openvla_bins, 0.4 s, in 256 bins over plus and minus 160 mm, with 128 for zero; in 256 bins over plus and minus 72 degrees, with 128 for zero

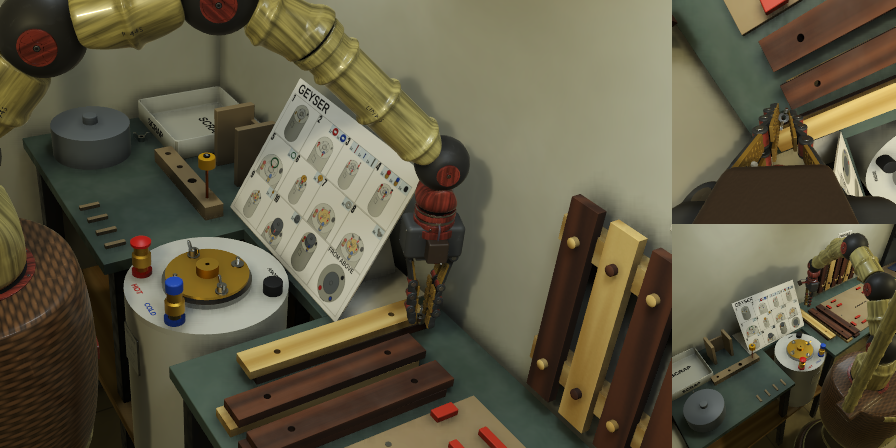R 139 143 1488, -6 84 54, -99 2 -15, 14. Base. Camera 986, 7 -84 -54

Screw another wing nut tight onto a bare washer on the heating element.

65 120 110 131 95 107 21 128 128 128
